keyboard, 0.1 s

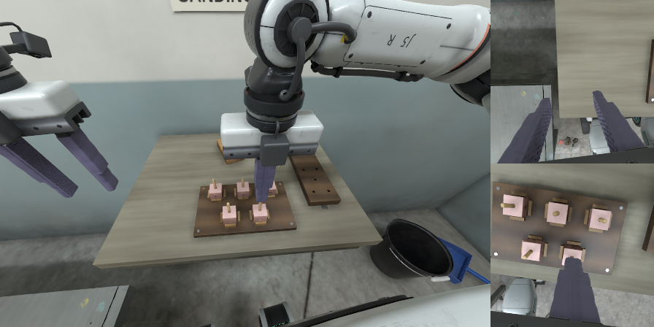R 33 272 194, 0 100 0, 100 0 8, 0. L -280 232 184, 0 100 0, 98 0 21, 57. Base. Head -12 44. Camera 370, 0 69 72, 100 0 0

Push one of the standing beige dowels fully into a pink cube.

R> f3
